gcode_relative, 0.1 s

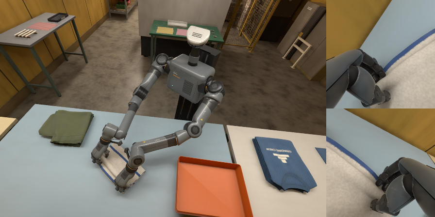R 771 -91 24, 2 -1 -100, 100 1 2, 29, tips 16 21 124, 25 67 125, 6 67 124, -14 63 121. L 771 110 24, 1 0 -100, -100 -1 -1, 29, tips 16 -22 124, 25 -67 125, 6 -66 124, -14 -65 121. Base. Camera 865 398 959, -55 -40 -74, -65 75 8

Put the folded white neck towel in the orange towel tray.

T1 G91 G1 X0.0 Y0.0 Z0.0 A0.0 B0.0 C0.0 S19.4
T1 M100 (thumb) -0.7 2.8 0.2
T1 M100 (index) -0.6 -1.7 0.1
T1 M100 (middle) 0.0 -1.2 0.5
T1 M100 (ring) 0.2 -1.8 -0.4
T2 G91 G1 X0.0 Y0.0 Z0.0 A0.0 B0.0 C0.0 S17.1
T2 M100 (thumb) 0.0 -1.5 0.1
T2 M100 (index) -0.1 1.4 0.1
T2 M100 (middle) 0.0 1.6 -0.3
T2 M100 (ring) 0.1 1.4 0.0
